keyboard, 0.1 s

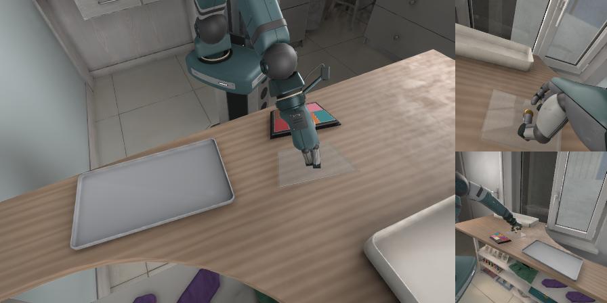R 165 493 361, 36 93 -2, -4 -1 -100, 13, tips 18 27 106, 18 67 107, 6 44 74. Base. Camera 530, -7 78 62, 100 9 0

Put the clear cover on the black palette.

> f6
